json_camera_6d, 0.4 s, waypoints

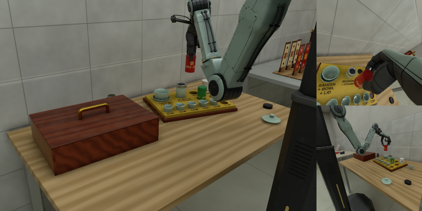R 153 -235 1278, -2 90 43, 16 -42 89, 38, tips 18 27 148, 32 83 150, 8 84 150, -14 51 68. Base. Camera 555, 3 -92 -40
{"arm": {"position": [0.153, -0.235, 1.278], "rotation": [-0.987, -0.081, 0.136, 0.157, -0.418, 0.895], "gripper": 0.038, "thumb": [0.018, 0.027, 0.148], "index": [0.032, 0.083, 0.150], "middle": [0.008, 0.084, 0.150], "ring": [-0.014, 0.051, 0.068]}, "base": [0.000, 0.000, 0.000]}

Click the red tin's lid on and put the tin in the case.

{"arm": {"position": [0.252, -0.240, 1.344], "rotation": [-0.979, -0.093, 0.181, 0.203, -0.420, 0.885], "gripper": 0.023, "thumb": [0.021, 0.062, 0.137], "index": [0.029, 0.065, 0.145], "middle": [0.008, 0.066, 0.143], "ring": [-0.014, 0.051, 0.068]}, "base": [0.000, 0.000, 0.000]}
